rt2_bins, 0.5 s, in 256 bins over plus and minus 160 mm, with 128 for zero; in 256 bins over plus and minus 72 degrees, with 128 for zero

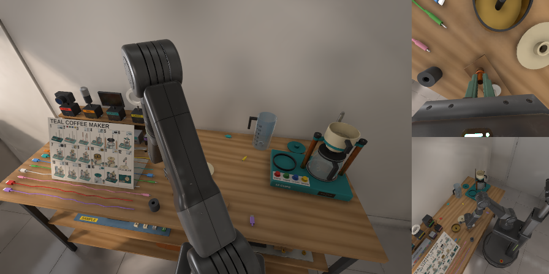R 424 204 62, 0 0 -100, 70 -71 0, 11. Base. Camera -84 15 780, 76 12 -64, 15 -99 0

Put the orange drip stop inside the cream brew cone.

0 129 122 212 128 128 128 255 128 128 128
